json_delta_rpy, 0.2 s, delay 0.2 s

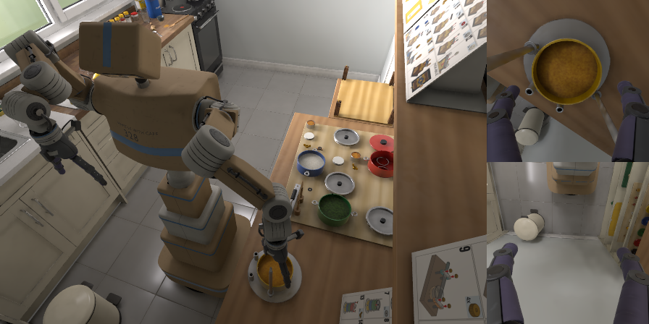R 346 -30 391, 0 0 -100, 0 100 0, 126, tips 0 -74 146, 0 74 147. L 309 528 103, 1 1 -100, 71 70 1, 126, tips 0 74 146, 0 -72 147. Base. Camera 647 601 957, -62 -27 -74, -32 94 -7

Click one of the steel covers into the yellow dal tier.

{"left": {"position": {"x": 0.1, "y": 0.9, "z": 45.8}}}
